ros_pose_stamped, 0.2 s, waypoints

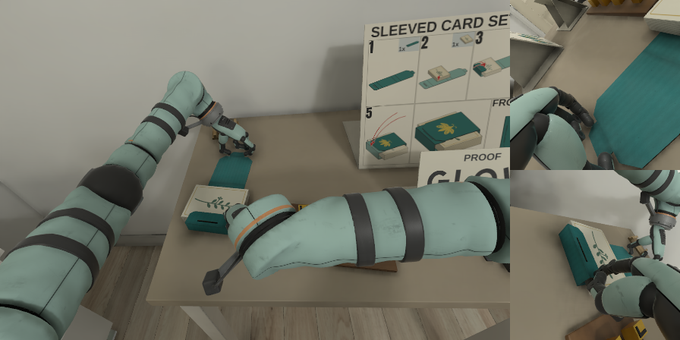R 420 179 28, 4 5 -100, 72 69 6, 0, tips 28 66 80, 24 92 102, 5 34 54. L 661 300 -3, 0 0 -100, -15 99 0, 22, tips 13 -15 91, 14 -62 91, 5 -37 59. Base. Head 22 30. Camera 224 35 439, 63 32 -70, 36 -93 -10
right_pose: {position: {x: 0.4201, y: 0.1787, z: 0.0279}, orientation: {x: 0.389, y: 0.921, z: 0.031, w: 0.008}}
right_gripper: {position: 0.0000}
right_thumb: {thumb_x: 0.0277, thumb_y: 0.0659, thumb_z: 0.0797}
right_index: {index_x: 0.0238, index_y: 0.0920, index_z: 0.1022}
right_middle: {middle_x: 0.0046, middle_y: 0.0338, middle_z: 0.0541}
left_pose: {position: {x: 0.6610, y: 0.2995, z: -0.0025}, orientation: {x: 0.076, y: -0.997, z: 0.001, w: 0.002}}
left_gripper: {position: 0.0216}
left_thumb: {thumb_x: 0.0131, thumb_y: -0.0149, thumb_z: 0.0905}
left_index: {index_x: 0.0137, index_y: -0.0616, index_z: 0.0910}
left_middle: {middle_x: 0.0050, middle_y: -0.0366, middle_z: 0.0588}
base: {forward: 0.0000, left: 0.0000, turn_left: 0.000}
head: {pan: 0.380, tilt: 0.520}

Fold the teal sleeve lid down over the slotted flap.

right_pose: {position: {x: 0.4201, y: 0.1785, z: 0.0252}, orientation: {x: 0.390, y: 0.921, z: 0.025, w: 0.006}}
right_thumb: {thumb_x: 0.0281, thumb_y: 0.0652, thumb_z: 0.0804}
right_index: {index_x: 0.0234, index_y: 0.0892, index_z: 0.1031}
right_middle: {middle_x: 0.0047, middle_y: 0.0333, middle_z: 0.0543}
left_pose: {position: {x: 0.6614, y: 0.2991, z: -0.0042}, orientation: {x: 0.076, y: -0.997, z: 0.000, w: 0.000}}
left_gripper: {position: 0.0066}
left_thumb: {thumb_x: 0.0132, thumb_y: -0.0167, thumb_z: 0.0903}
left_index: {index_x: 0.0139, index_y: -0.0574, index_z: 0.0899}
left_middle: {middle_x: 0.0050, middle_y: -0.0366, middle_z: 0.0561}
